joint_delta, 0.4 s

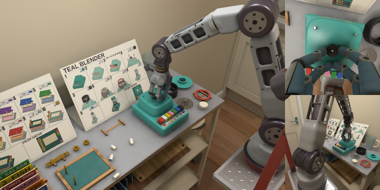R joints -17 20 110 -1 49 97, 792 142 116, 2 -1 -100, 18 -98 1, 21, tips 18 -18 147, 18 19 147, -18 7 143, -18 -8 143. Torso joints 314. Base. Camera 139 881 924, 56 -54 -63, -68 -73 2

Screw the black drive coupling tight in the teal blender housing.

R494503495498505641485t501510496i498483494m500496498r500503499 B500500500
